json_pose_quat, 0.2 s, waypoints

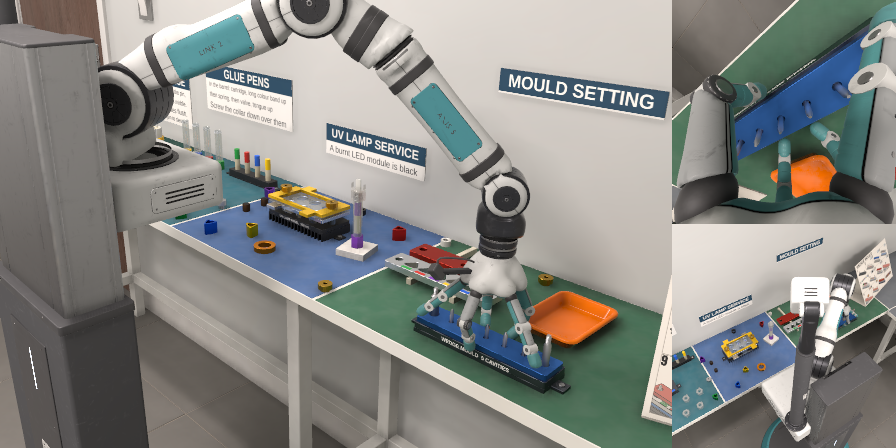R 407 -503 35, -4 0 -100, 100 1 -4, 73, tips 0 -45 146, 110 -36 132, 25 37 146, -25 36 146, -112 -37 130. Base. Camera -470 -1050 633, 64 67 -37, 72 -69 1
{"arm": {"position": [0.407, -0.503, 0.035], "rotation": [0.015, -0.703, -0.711, 0.012], "gripper": 0.073, "thumb": [0.000, -0.045, 0.146], "index": [0.110, -0.036, 0.132], "middle": [0.025, 0.037, 0.146], "ring": [-0.025, 0.036, 0.146], "little": [-0.112, -0.037, 0.130]}, "base": [0.000, 0.000, 0.000]}

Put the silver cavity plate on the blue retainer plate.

{"arm": {"position": [0.408, -0.503, 0.043], "gripper": 0.074, "index": [0.113, -0.036, 0.129], "middle": [0.027, 0.037, 0.147], "ring": [-0.027, 0.037, 0.146], "little": [-0.112, -0.036, 0.129]}}
